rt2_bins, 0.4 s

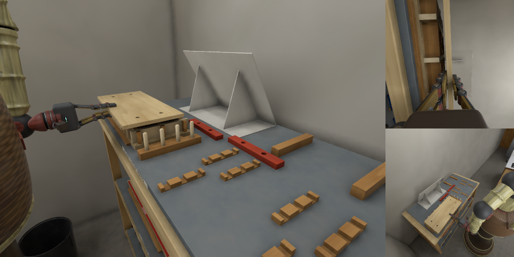R 487 180 99, 97 -23 1, -1 1 100, 12. Base. Camera 184 -571 321, 64 67 -38, 71 -70 -3

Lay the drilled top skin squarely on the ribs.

0 128 128 127 128 128 128 255 128 128 128
